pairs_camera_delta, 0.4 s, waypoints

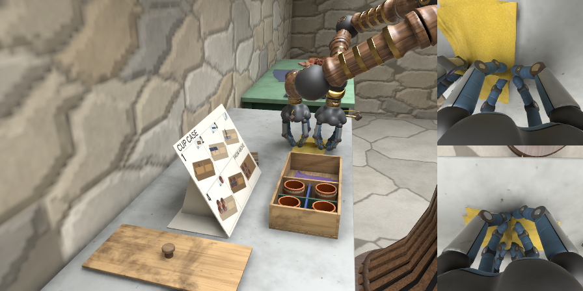R 461 -2 1572, -5 91 40, -89 15 -44, 16, tips 0 -12 178, 22 -1 178, 0 24 179, -21 0 179. L 344 -15 1613, 10 93 35, -89 24 -39, 22, tips 0 17 178, 24 0 179, 0 -25 179, -21 1 178. Base. Camera 624, -3 -93 -38

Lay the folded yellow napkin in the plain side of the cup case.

R: position x=-5 y=+1 z=+3 rotation rx=+0.9 ry=-0.9 rz=+2.0 grip=-15 thumb thumb_x=+0 thumb_y=+8 thumb_z=+1 index index_x=-7 index_y=+0 index_z=+1 middle middle_x=+0 middle_y=-9 middle_z=+0 ring ring_x=+9 ring_y=+0 ring_z=+0 | L: position x=+6 y=+3 z=-1 rotation rx=-0.7 ry=+1.0 rz=-2.5 grip=-14 thumb thumb_x=+0 thumb_y=-7 thumb_z=+1 index index_x=-9 index_y=+0 index_z=+0 middle middle_x=+0 middle_y=+8 middle_z=+0 ring ring_x=+6 ring_y=-1 ring_z=+1 | base forward=+0 left=+0 turn_left=+0.0
